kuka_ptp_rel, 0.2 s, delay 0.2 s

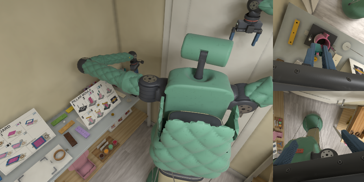R joints 11 132 37 135 151 -87 54, 347 -235 782, 0 0 -100, 0 -100 0, 110. L joints 82 71 -101 104 -86 69 109, 687 464 211, -4 -19 -98, -98 21 0, 17. Torso joints 879. Base. Camera -651 135 1289, 70 18 -69, 21 -98 -4

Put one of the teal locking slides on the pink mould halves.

L: PTP_REL {A1 -1.11, A2 -0.11, A3 -0.45, A4 1.19, A5 -1.18, A6 -0.59, A7 -2.68}
L: GRIP(0.0)
